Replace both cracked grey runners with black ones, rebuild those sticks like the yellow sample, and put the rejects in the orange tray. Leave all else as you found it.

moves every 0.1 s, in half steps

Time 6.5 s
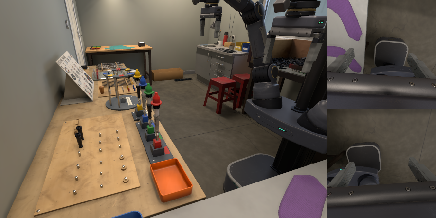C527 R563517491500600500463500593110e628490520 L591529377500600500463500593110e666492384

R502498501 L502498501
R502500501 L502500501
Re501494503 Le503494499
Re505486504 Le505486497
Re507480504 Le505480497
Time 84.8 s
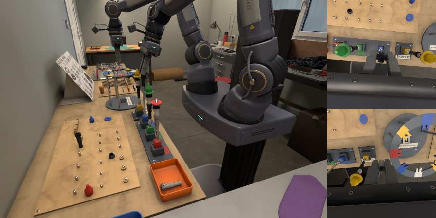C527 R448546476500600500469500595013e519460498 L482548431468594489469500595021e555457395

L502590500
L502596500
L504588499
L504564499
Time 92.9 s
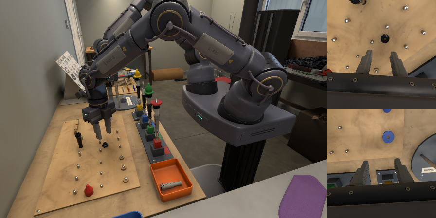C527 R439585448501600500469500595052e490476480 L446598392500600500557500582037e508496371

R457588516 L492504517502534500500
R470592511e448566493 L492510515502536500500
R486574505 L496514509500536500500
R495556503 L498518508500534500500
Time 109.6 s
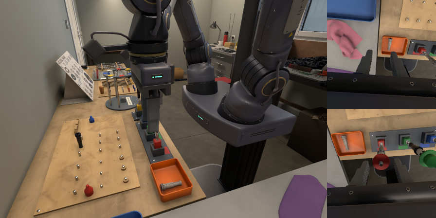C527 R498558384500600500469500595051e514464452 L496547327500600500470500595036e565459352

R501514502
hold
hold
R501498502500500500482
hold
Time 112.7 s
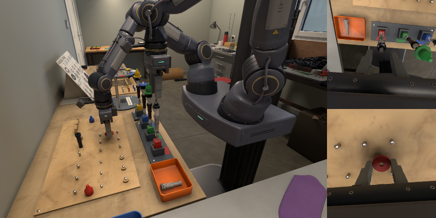C527 R444610410500600500469500595037e480496453 L498553384500600499470500595036e563456363

R502524500
R502508500 L502500500
hold
hold
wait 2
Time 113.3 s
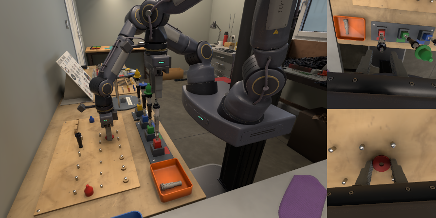C527 R444613410500600500469500595037e479498452 L498553384500600500470500595036e563456363

L500512500
L500526500
L501538502
L501542502
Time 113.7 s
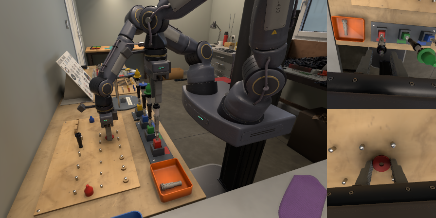C527 R444613410500600500469500595037e479498452 L497558384500600500470500595036e560457364

L502536500
L502524500
L502510500
L502502500
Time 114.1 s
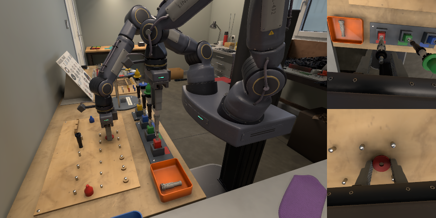C527 R444613410500600500469500595037e479498452 L497564384500600500470500595036e557458364

hold
R502500500500500500511 L502498500500500500483
hold
hold
hold
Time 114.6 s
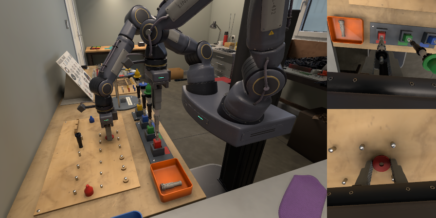C527 R444613410500600500469500595039e479498452 L498564384500600500470500595023e557458364

hold
hold
L502496500500500500496
L502484500
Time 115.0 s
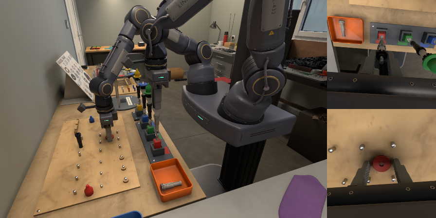C527 R444614410500600500469500595048e479498452 L498564384500600500470500595023e557458364

L501470502
R502490500 L501450502
R502480500 L499440498
R502470500 L483460477
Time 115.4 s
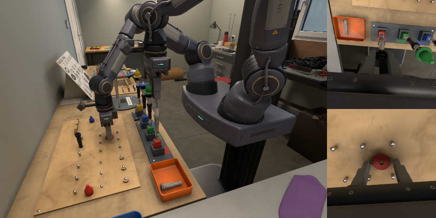C527 R444611410500600500469500595048e480497453 L497553383500600500470500595023e562456363

R504460499500500500480 L465494457
R514436493 L456534446
R528412486 L452558445
R546408480 L456570446
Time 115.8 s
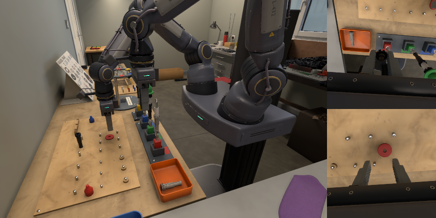C527 R448597408500600500469500595037e484488455 L487561372501600500470500595023e554459362

R558412473 L456574446
R565416469e544448507 L456574446
R568418467e542454506 L455572448
R568420467 L455572448
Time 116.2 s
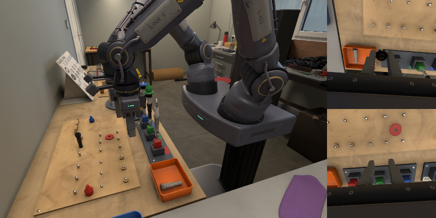C527 R462579402500600500469500595028e494476457 L477577360500600500470500595023e540467359

R570420468 L455572448
R570420466 L456574446
R572424466 L457574450
R575428465 L465580458
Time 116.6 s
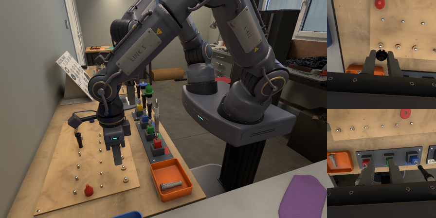C527 R477563394500600500469500595028e505468458 L468593349500600500470500595023e526479354

R576434465 L475584469
R581442462 L486584482
R579456462 L495574495
R568478467 L500556500
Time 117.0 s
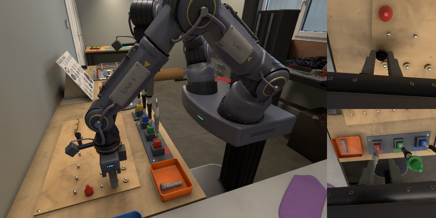C527 R491552387500600500469500595028e513463456 L465609346500600500470500595023e517492351

R546500478 L500532502
R523508491 L500514502
R509504498
hold
hold
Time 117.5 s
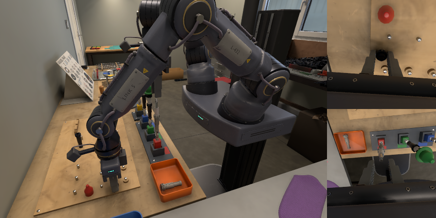C527 R498553384500600500469500595028e515463454 L465613346500600500470500595023e515494351

R500520502
R500542502
R501562502
R502568500
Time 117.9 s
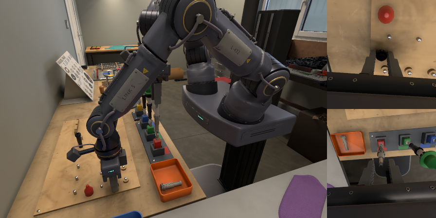C527 R497561384500600500469500595028e513465451 L465613346500600500470500595023e515494351

R502558500
R501538502
R501516502
R501504502
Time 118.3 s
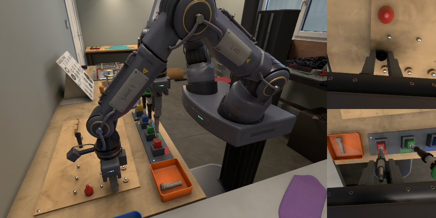C527 R497570384500600500469500595028e512467448 L465613346500600500470500595023e515494351

hold
R502498500500500500482 L503500503500500500511
hold
hold
hold
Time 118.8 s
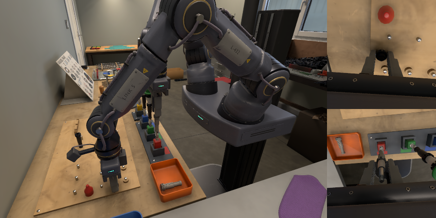C527 R498570384500600500469500595026e512468447 L465613346500600500470500595023e515494351

hold
hold
R501496502
R501486502500500500496
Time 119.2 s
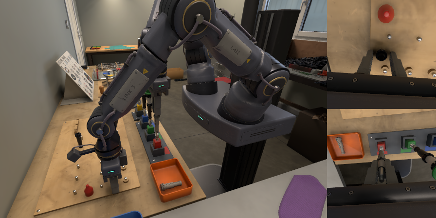C527 R498570384500600500469500595014e512467448 L465614346500600500470500595034e515494351

R501472502 L500496500
R501454502 L500490500
R501440502 L501480502
R501430502 L501470502
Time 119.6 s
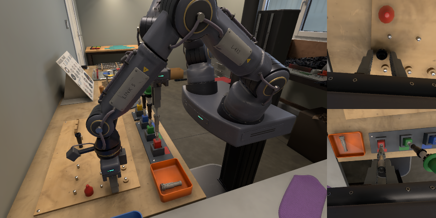C527 R497561384500600500469500595013e514465451 L465612346500600500470500595034e516493351

R499428506 L503460503
R486430525 L510438511
R473438553 L518418521
R461460577 L527408533
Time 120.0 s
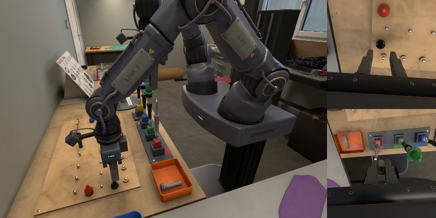C527 R494546389500600500469500595013e516461460 L467599347500600500470500595034e522484352

R454484586 L533414541
R451498591 L539418544
R451502589 L540420547
R451502591 L543420550
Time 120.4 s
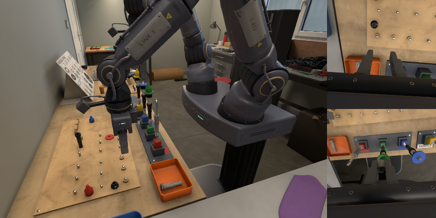C527 R484545407500600500469500595013e516459473 L474582356499600500470500595034e534471357

R451502591 L543420550
R449502590 L545422550
R449502590 L545424550
R451502589 L547426553
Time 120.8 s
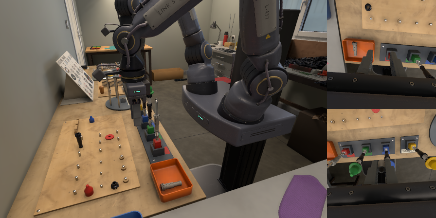C527 R473545426500600500469500595013e518458484 L483565367499600500470500595034e548462361

R451502589 L550430556
R451502591 L553438560
R452502587 L552454558
R452502587 L542478547
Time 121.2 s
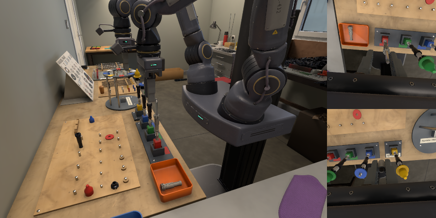C527 R462546445500600500469500595013e519458491 L494552379499600500470500595034e561457363

R455500584 L529500534
R463500565 L515508516
R474500549 L507504506
R488500524
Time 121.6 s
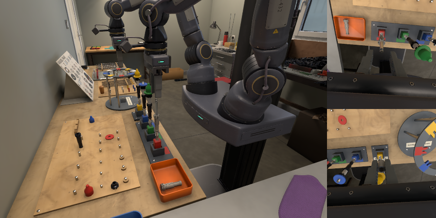C527 R454546460500600500469500595013e518459494 L498553384500600500470500595034e563456363

R498498508
hold
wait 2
R502500499
R503500497 L502500499
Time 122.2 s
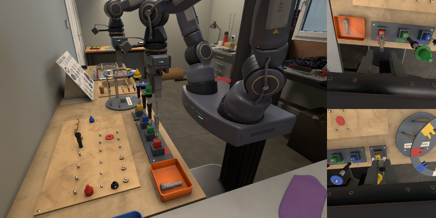C527 R453546461500600500469500595013e518459494 L498553384500600500470500595034e563456363

hold
hold
R502498499
hold
L502500499
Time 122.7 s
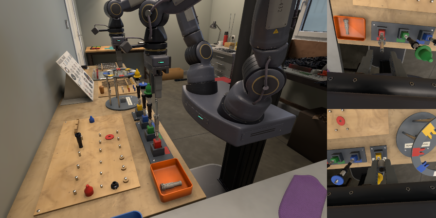C527 R453546460500600500469500595013e518459494 L498553384500600500470500595034e563456363

L502514500
L502532500
L501554502
L502568500
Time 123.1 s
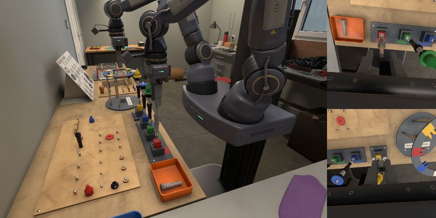C527 R453546460500600500469500595013e518459494 L498562384500600500470500595034e559457364

L504572501
L502562500
L502544500
L502528500
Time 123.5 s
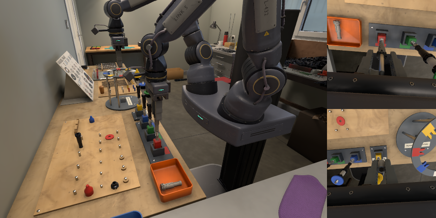C527 R453546460500600500469500595013e518459494 L498574384500600500470500595034e551459366

L502512499
L502504499
hold
L502498500500500500483
hold
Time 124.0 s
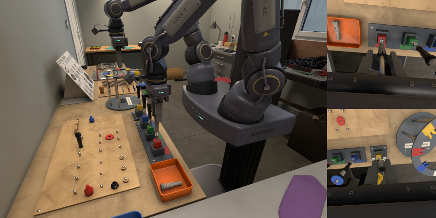C527 R453546460500600500469500595013e518459494 L498575384500600500470500595034e549460366

hold
hold
hold
hold
L502496500500500500495
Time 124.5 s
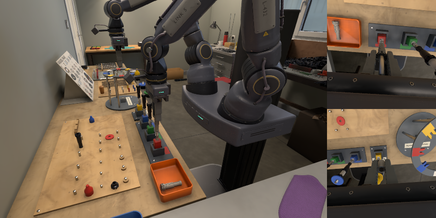C527 R453546460500600500469500595013e518459494 L498575384500600500470500595021e549460366

L502480500
L502460500
L502436500
L502418500
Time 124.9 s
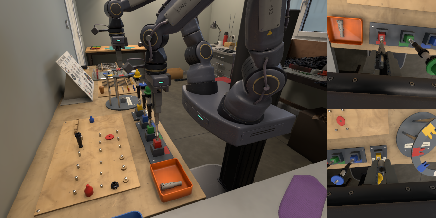C527 R453546460500600500469500595013e518459494 L498567384500600500470500595021e555458365

L502406500
L502404499
L502402499
L503410497500500498500
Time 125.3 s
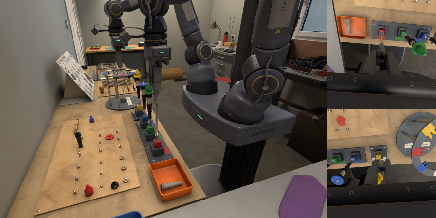C527 R453546460500600500469500595013e518459494 L498544384500600500470500595021e566456363

L507450473506500485500
L507496448509500471500
L508542434511498466500
L509568436511500466500
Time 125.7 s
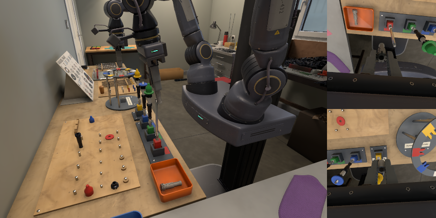C527 R453547460500600500469500595013e518459494 L499546373520598506469500595021e561457361

R504498501 L511582439511500466500
L510584443511500466500
L510584451511500466500
L509588457511500466500
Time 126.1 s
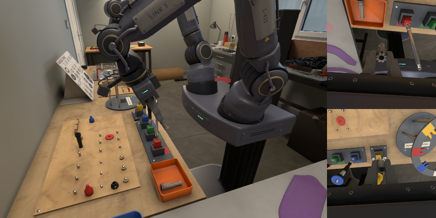C527 R453546460500600500469500595013e518459494 L501564362544588515470500595021e542466357

L509592463511500466500
L509596471511500466500
L509594480510500467500
L510592486510500469500
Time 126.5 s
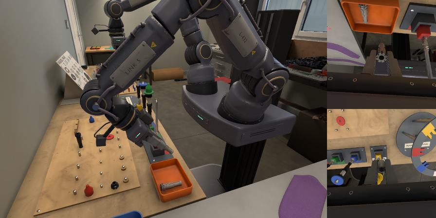C527 R453546460500600500469500595013e518459494 L502584356565573521469500595021e522484353

L508574492508500475500
L505552497504500483500
L504528499502500490500
hold
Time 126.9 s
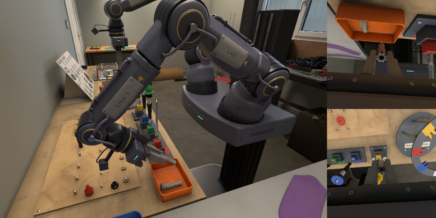C527 R453546460500600500469500595013e518459494 L503594355573564524469500595021e513499351

hold
hold
hold
L498512501
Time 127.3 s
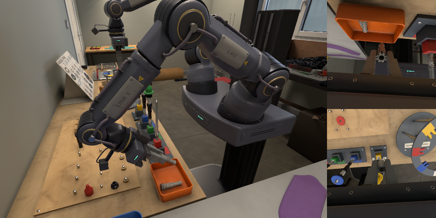C527 R453546460500600500469500595013e518459494 L503594355573564524469500595021e513499351

L498526501
L500538502
L500542500
L502536500
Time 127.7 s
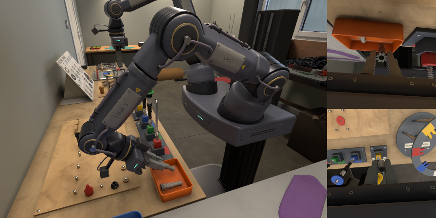C527 R453546460500600500469500595013e518459494 L502602355573564524469500595021e510504351

L502524500500500502510
L502510500
hold
hold
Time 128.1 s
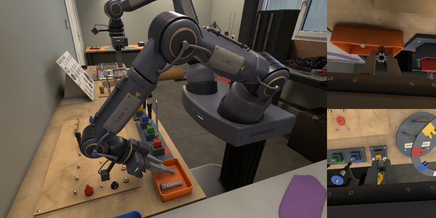C527 R453546460500600500469500595013e518459494 L502604355573564524469500595021e509506350

hold
hold
hold
L502492500
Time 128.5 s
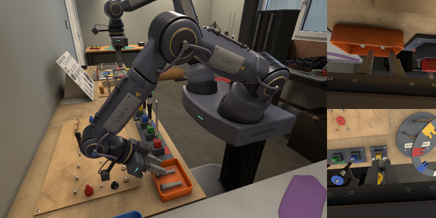C527 R453546460500600500469500595013e518459494 L502604355573565524469500595031e509506350

L498482501500500502504
L484466508496500509500
L467452517493500521500
L444454527491500529500
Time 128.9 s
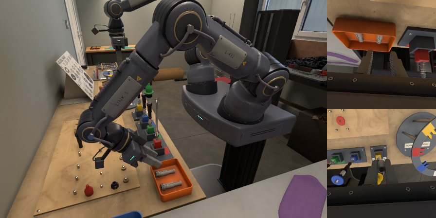C527 R453546460500600500469500595013e518459494 L497597358566572521469500595035e512499352

L423464537490500533500
L409476544489500536500
L407480545489500536500
L409482546489500534500
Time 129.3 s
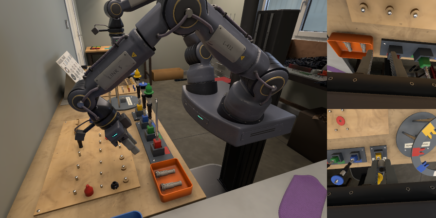C527 R453546460500600500469500595013e518459494 L478592366545588514469500595035e513492359

L406482547489500536500
L405482545489500536500
L405482543489500536500
L405482543489500536500
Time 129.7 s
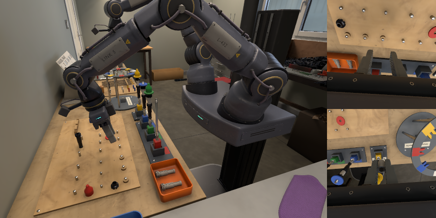C527 R453546460500600500469500595013e518459494 L457588376521598507469500595035e512490368

L405480545489500536500
L407478543489500534500
L407480543489500536500
L405482545489500536500
